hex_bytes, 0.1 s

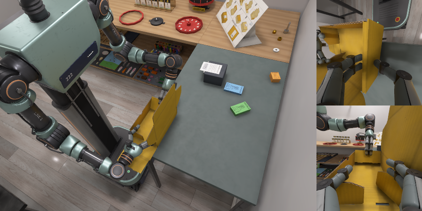R -162 863 479, 49 3 87, 87 -10 -49, 79, tips 0 -48 145, 12 47 147, -12 49 146. L -65 887 654, -28 82 -50, 40 57 72, 22, tips 0 19 144, 12 -21 146, -12 -21 146. Base. Camera 1764, -9 81 58, 99 11 0

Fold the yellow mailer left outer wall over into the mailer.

8008008008008008005F48008008008008008008008008007C28327AC8A87EF814A628008008008007DD7F98007EA7FA800800800
